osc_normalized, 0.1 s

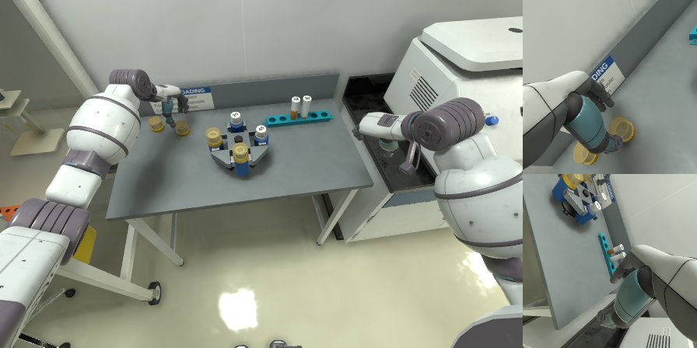R 591 -361 967, 28 -32 -90, 77 64 0, 42, tips 21 16 153, 21 100 155, 8 55 93. L 883 279 849, 1 0 -100, -94 33 -1, 64, tips 22 -16 153, 33 -100 155, 9 -100 154. Base. Camera 143 -5 1499, 56 -4 -83, -6 -100 0

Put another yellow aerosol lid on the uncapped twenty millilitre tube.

[0.000, 0.000, 0.000, 0.000, 0.000, 0.000, 0.30, 0.000, 0.000, 0.000, 0.000, 0.000, 0.000, 0.000, 0.000, 0.000, -0.001, 0.001, -0.077, 0.000, 0.000, 0.000, 0.10, 0.000, -0.006, 0.000, 0.000, 0.008, 0.000, 0.000, 0.006, 0.000, 0.000, 0.000, 0.000]
